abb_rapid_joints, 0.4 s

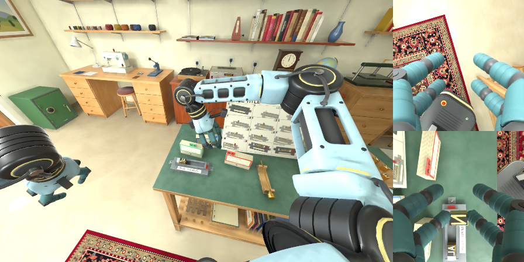R joints 120 44 -118 101 -71 109 89, 415 -279 218, -30 -36 -88, -77 64 0, 32, tips 19 -24 131, 19 24 131, -19 17 131, -19 -18 131. L joints 104 48 -94 121 -106 98 14, 477 196 220, 39 26 -88, 55 -84 0, 32, tips 19 24 131, 19 -24 131, -19 -24 131, -19 24 131. Torso joints 666. Base. Head -29 40. Camera 129 -41 580, 67 -37 -64, -48 -88 0
T_ROB_R: MoveAbsJ [120.2,44.5,-118.1,100.7,-70.8,108.7,89.4], vmax, fine, tool0;
T_ROB_R: g_MoveTo 32.3;
T_ROB_R: Set_thumb [18.6,-24.5,131.2];
T_ROB_R: Set_index [18.6,24.1,131.2];
T_ROB_R: Set_middle [-18.6,17.4,131.2];
T_ROB_R: Set_ring [-18.6,-17.6,130.8];
T_ROB_L: MoveAbsJ [104.3,47.8,-94.2,120.7,-105.8,98.1,13.8], vmax, fine, tool0;
T_ROB_L: g_MoveTo 32.1;
T_ROB_L: Set_thumb [18.6,24.3,131.3];
T_ROB_L: Set_index [18.6,-24.0,131.1];
T_ROB_L: Set_middle [-18.6,-24.2,131.0];
T_ROB_L: Set_ring [-18.6,24.2,131.2];
Set_torso [665.8];
Set_base [0.0,0.0,0.0];
Set_head [-28.5,39.8];

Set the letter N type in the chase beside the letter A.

T_ROB_R: MoveAbsJ [114.6,38.2,-118.4,93.9,-72.2,104.8,88.7], vmax, fine, tool0;
T_ROB_R: g_MoveTo 32.5;
T_ROB_R: Set_thumb [18.6,-24.7,131.1];
T_ROB_R: Set_index [18.6,24.3,130.3];
T_ROB_R: Set_middle [-18.6,2.7,126.0];
T_ROB_R: Set_ring [-18.6,-3.0,125.7];
T_ROB_L: MoveAbsJ [104.3,47.8,-94.2,120.6,-105.8,98.0,13.7], vmax, fine, tool0;
T_ROB_L: g_MoveTo 31.6;
T_ROB_L: Set_index [18.6,-23.6,131.1];
T_ROB_L: Set_middle [-18.6,-24.5,130.9];
T_ROB_L: Set_ring [-18.6,24.2,131.1];
